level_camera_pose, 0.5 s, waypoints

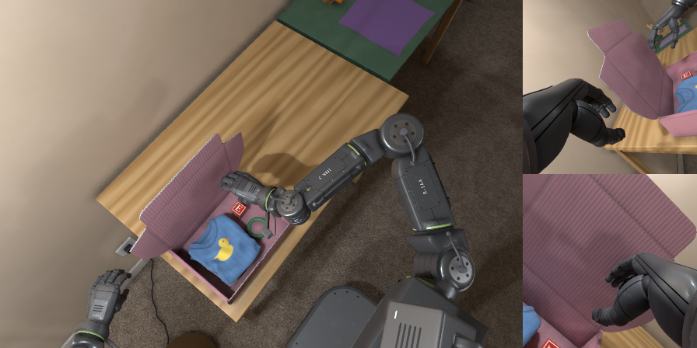R -115 936 350, -46 85 26, -74 -53 42, 45, tips 12 11 104, 17 68 106, 3 68 106, -11 68 102, -24 70 92. L -359 905 110, 6 86 50, -10 51 -86, 27, tips 13 -20 105, 18 -59 105, 3 -59 105, -11 -60 102, -23 -60 92. Base. Camera 1116, -4 92 40, 100 4 0
R471734337454585526426447542045t500500500i500500500m500500500r500500500l500500500 L410726277506586550490551414027t500500500i500500500m500500500r500500500l500500500 B500500500

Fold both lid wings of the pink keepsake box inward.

R470732337451583527428444541045 L411727280505586551492551414027l500501500
